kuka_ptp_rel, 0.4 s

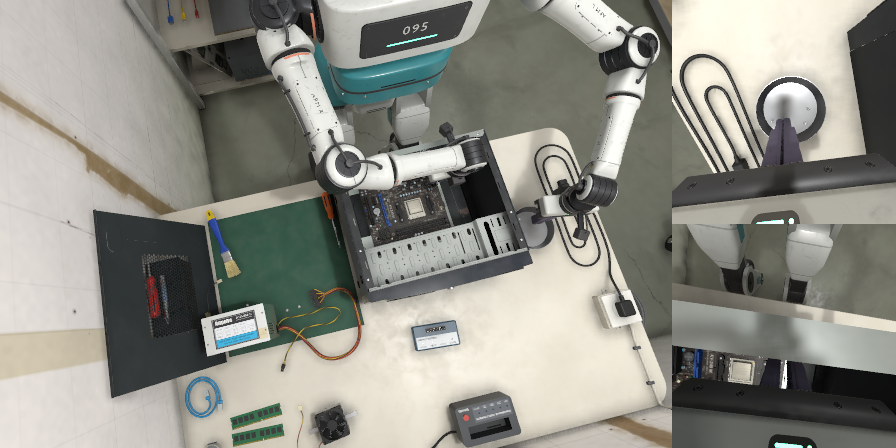R joints 77 -6 -106 84 -92 74 -90, 313 98 755, -16 0 -99, 0 100 0, 10. L joints 59 52 -77 81 -107 76 20, 493 345 729, 0 0 -100, -17 -99 0, 1. Torso joints 345. Base. Camera 609 -259 1802, -22 5 -97, 24 97 -1

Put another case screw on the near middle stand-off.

R: PTP_REL {A1 5.04, A2 1.03, A3 2.99, A4 0.97, A5 4.68, A6 3.01, A7 -1.28}
L: PTP_REL {A1 3.76, A2 2.47, A3 1.75, A4 4.54, A5 2.07, A6 5.57, A7 1.22}
L: GRIP(0.0)
SET_torso({t1 1.1})
